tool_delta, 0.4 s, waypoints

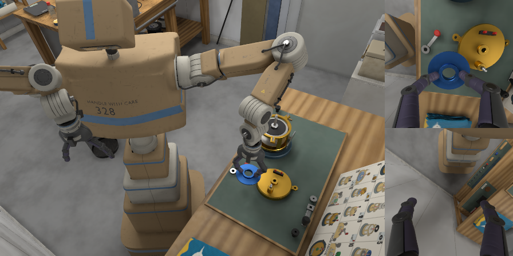R -397 713 552, 0 100 0, 100 0 2, 126, tips 0 -74 146, 0 74 147. L 133 888 579, -1 100 -1, 92 0 -39, 39, tips 0 28 145, 0 -27 145. Base. Camera 999, -6 74 67, 100 8 0

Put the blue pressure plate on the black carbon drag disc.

R499499500500500500500 L622521419500502500485t500492498i500512497 B500500500
